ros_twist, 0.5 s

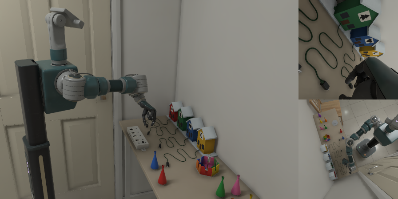R 552 -29 73, -37 -42 -83, 76 -65 -2, 14, tips 15 26 124, 16 66 126, 6 43 74, -10 40 66, -21 39 60. Base. Camera -304 -1276 829, 53 77 -37, 83 -56 3

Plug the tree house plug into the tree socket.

twist: {linear: {x: 0.002, y: -0.002, z: -0.011}, angular: {x: -0.04, y: 0.00, z: -0.01}}
gripper: {position: 0.013}
thumb: {thumb_x: 0.001, thumb_y: -0.005, thumb_z: 0.002}
index: {index_x: -0.001, index_y: 0.008, index_z: 0.002}
middle: {middle_x: 0.000, middle_y: 0.000, middle_z: 0.000}
ring: {ring_x: 0.000, ring_y: -0.002, ring_z: 0.000}
little: {little_x: 0.000, little_y: 0.000, little_z: 0.000}
cmd_vel: {linear: {x: 0.000, y: 0.000}, angular: {z: 0.000}}
